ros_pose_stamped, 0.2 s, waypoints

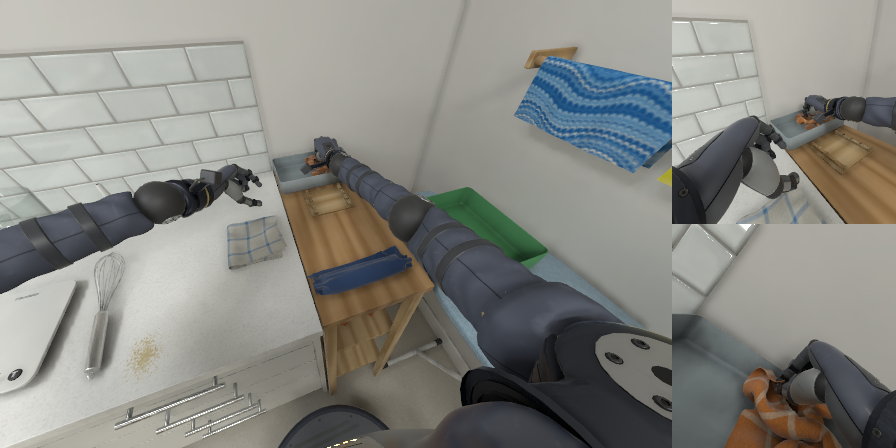R 890 -236 953, 65 0 -76, 76 -1 65, 0, tips 14 40 125, 17 51 126, 6 44 69, -10 40 61, -21 39 55. L 639 -3 1032, 15 -62 -77, -92 20 -34, 25, tips 15 -19 124, 15 -75 125, 6 -43 74, -10 -40 66, -21 -39 60. Base. Head -20 46. Camera 126 -28 1404, 66 -24 -72, -34 -94 0
right_pose: {position: {x: 0.8903, y: -0.2359, z: 0.9528}, orientation: {x: 0.665, y: 0.660, z: 0.246, w: 0.247}}
right_gripper: {position: 0.0000}
right_thumb: {thumb_x: 0.0142, thumb_y: 0.0400, thumb_z: 0.1253}
right_index: {index_x: 0.0166, index_y: 0.0511, index_z: 0.1255}
right_middle: {middle_x: 0.0064, middle_y: 0.0436, middle_z: 0.0688}
right_ring: {ring_x: -0.0097, ring_y: 0.0397, ring_z: 0.0607}
right_little: {little_x: -0.0206, little_y: 0.0390, little_z: 0.0547}
left_pose: {position: {x: 0.6387, y: -0.0028, z: 1.0322}, orientation: {x: 0.549, y: -0.765, z: 0.312, w: 0.127}}
left_gripper: {position: 0.0251}
left_thumb: {thumb_x: 0.0153, thumb_y: -0.0191, thumb_z: 0.1243}
left_index: {index_x: 0.0149, index_y: -0.0748, index_z: 0.1250}
left_middle: {middle_x: 0.0062, middle_y: -0.0434, middle_z: 0.0740}
left_ring: {ring_x: -0.0099, ring_y: -0.0402, ring_z: 0.0663}
left_little: {little_x: -0.0212, little_y: -0.0389, little_z: 0.0599}
base: {forward: 0.0000, left: 0.0000, turn_left: 0.000}
head: {pan: -0.350, tilt: 0.797}

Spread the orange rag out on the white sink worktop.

right_pose: {position: {x: 0.8892, y: -0.2364, z: 0.9585}, orientation: {x: 0.665, y: 0.660, z: 0.246, w: 0.247}}
right_thumb: {thumb_x: 0.0175, thumb_y: 0.0663, thumb_z: 0.1139}
right_index: {index_x: 0.0216, index_y: 0.0264, index_z: 0.1139}
right_middle: {middle_x: 0.0064, middle_y: 0.0436, middle_z: 0.0658}
right_ring: {ring_x: -0.0097, ring_y: 0.0407, ring_z: 0.0577}
right_little: {little_x: -0.0206, little_y: 0.0390, little_z: 0.0527}
left_pose: {position: {x: 0.6390, y: -0.0031, z: 1.0332}, orientation: {x: 0.554, y: -0.764, z: 0.308, w: 0.123}}
left_gripper: {position: 0.0252}
left_thumb: {thumb_x: 0.0152, thumb_y: -0.0188, thumb_z: 0.1243}
left_index: {index_x: 0.0157, index_y: -0.0754, index_z: 0.1251}
left_middle: {middle_x: 0.0062, middle_y: -0.0432, middle_z: 0.0733}
left_ring: {ring_x: -0.0098, ring_y: -0.0407, ring_z: 0.0654}
left_little: {little_x: -0.0214, little_y: -0.0389, little_z: 0.0593}
